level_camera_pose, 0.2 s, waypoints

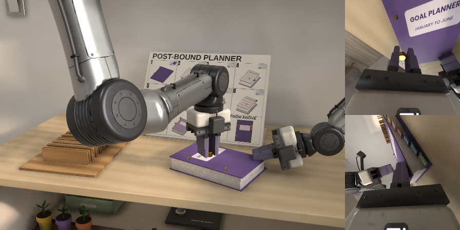R 217 377 869, -92 32 20, 31 95 -7, 0. L 83 342 823, 0 100 -1, 90 0 43, 17. Base. Camera 1184, 0 29 96, 100 1 0
R554594467408532520531595493000 L521586456500600499590500543017 B500500500

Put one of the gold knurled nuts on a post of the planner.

R554595467408533520532594493000 L527586452500600500572500569000
